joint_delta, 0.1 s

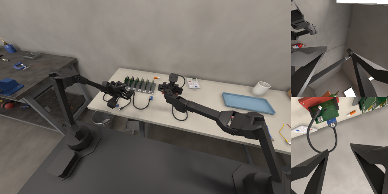R joints 61 42 61 -81 56 100, 514 14 175, 97 6 -25, -5 100 6, 48. L joints 18 13 129 110 121 109, 289 223 267, -32 -75 58, -19 65 74, 55. Camera -128 21 659, 69 18 -71, 26 -97 0

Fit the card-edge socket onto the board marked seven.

R501497504500501501500
